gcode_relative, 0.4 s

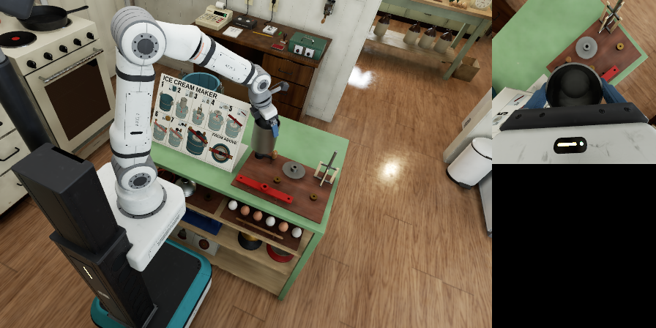R 453 -287 1069, 29 -22 -93, -60 -80 0, 94. Base. Camera -371 -485 1751, 65 20 -73, 41 -91 11

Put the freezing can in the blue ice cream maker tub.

G91 G1 X18.2 Y27.8 Z89.1 A0.1 B-0.1 C2.9 S84.3
